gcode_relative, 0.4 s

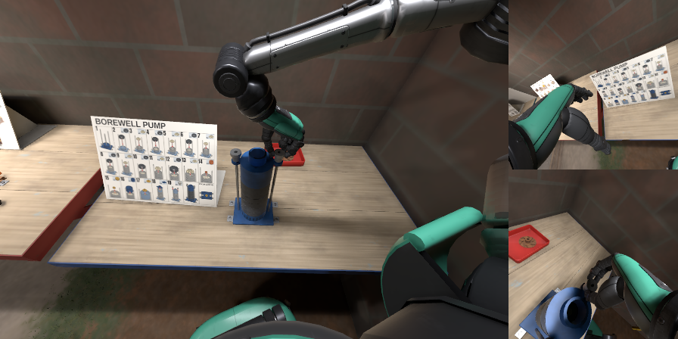R 412 -209 1035, 4 -3 -100, -16 -99 3, 19, tips 15 30 124, 23 63 125, 5 64 125, -10 43 56, -22 41 51. L 427 248 1210, 0 0 -100, -100 0 0, 96, tips 15 12 123, 21 -106 124, 4 -106 125, -13 -107 122, -28 -104 102. Base. Head -20 40. Camera 130 -28 1308, 64 -26 -72, -34 -94 4

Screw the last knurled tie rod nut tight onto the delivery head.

T1 G91 G1 X0.9 Y0.5 Z1.5 A-0.1 B-0.1 C-13.9 S4.3
